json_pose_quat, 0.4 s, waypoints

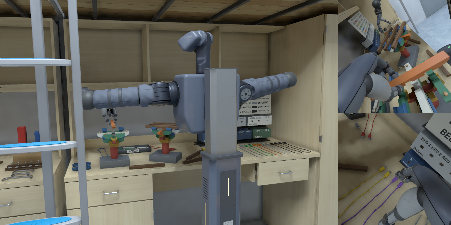R 384 -326 156, -18 21 -96, 96 26 -12, 96, tips 15 -12 123, 21 106 124, 4 106 125, -13 107 122, -28 104 102. L 446 386 252, -8 -21 -98, 11 97 -22, 5, tips 15 -33 124, 15 -62 125, 7 -45 63, -10 -43 56, -22 -42 51. Base. Camera -1149 638 478, 93 -35 -11, -36 -93 -2
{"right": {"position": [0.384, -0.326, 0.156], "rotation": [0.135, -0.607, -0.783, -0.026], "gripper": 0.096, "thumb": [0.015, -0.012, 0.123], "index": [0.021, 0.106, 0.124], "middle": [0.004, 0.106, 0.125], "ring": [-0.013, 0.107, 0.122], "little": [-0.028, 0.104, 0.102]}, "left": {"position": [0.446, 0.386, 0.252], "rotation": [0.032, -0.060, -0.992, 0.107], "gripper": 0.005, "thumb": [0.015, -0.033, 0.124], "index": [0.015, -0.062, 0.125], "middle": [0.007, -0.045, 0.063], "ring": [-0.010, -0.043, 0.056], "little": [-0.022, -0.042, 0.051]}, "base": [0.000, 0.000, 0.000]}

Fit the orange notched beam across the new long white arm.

{"right": {"position": [0.383, -0.326, 0.156]}, "left": {"position": [0.445, 0.387, 0.234], "rotation": [0.033, -0.060, -0.992, 0.108], "gripper": 0.000, "thumb": [0.016, -0.044, 0.121], "index": [0.018, -0.051, 0.122], "middle": [0.006, -0.044, 0.063], "little": [-0.021, -0.041, 0.052]}}
